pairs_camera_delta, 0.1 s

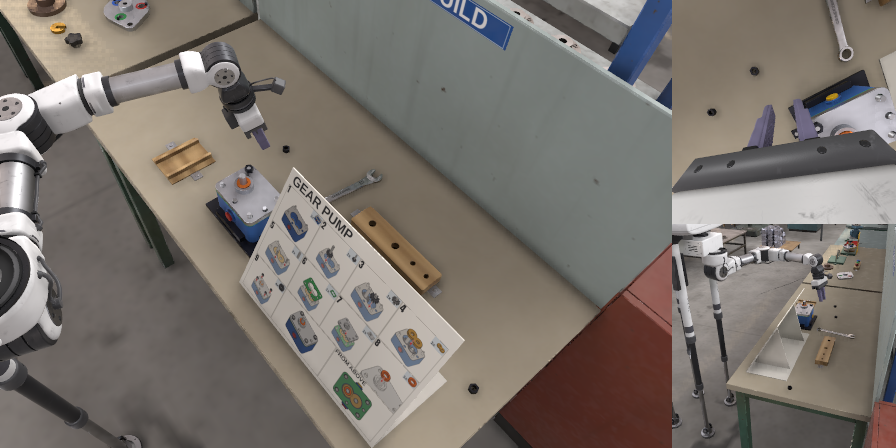R -165 -191 1180, 22 47 86, 40 76 -52, 27. Base. Camera 998, 3 -57 -82

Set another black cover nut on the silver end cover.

position x=+10 y=-17 z=+28 rotation rx=+4.0 ry=+6.2 rz=-6.5 | base forward=+0 left=+0 turn_left=+0.0
